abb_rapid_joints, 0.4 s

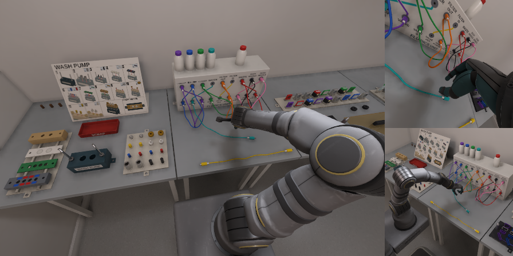R joints 98 23 88 133 87 -33 -85, 446 -140 118, 9 -7 -99, 81 -57 11, 11, tips 12 23 104, 13 56 105, 5 37 62. Torso joints 568. Base. Head -10 51. Camera 14 145 675, 62 -11 -78, -17 -98 0
MoveAbsJ [97.8,22.6,87.7,133.1,86.8,-33.3,-85.0], vmax, fine, tool0;
g_MoveTo 10.9;
Set_thumb [12.4,22.7,104.1];
Set_index [13.0,55.6,105.2];
Set_middle [5.1,36.8,62.4];
Set_torso [568.3];
Set_base [0.0,0.0,0.0];
Set_head [-10.0,50.9];

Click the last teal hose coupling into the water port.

MoveAbsJ [87.9,23.8,72.2,133.7,75.9,-38.2,-93.9], vmax, fine, tool0;
g_MoveTo 11.2;
Set_thumb [12.6,22.2,104.2];
Set_index [12.2,56.1,105.2];
Set_middle [4.8,36.0,61.6];
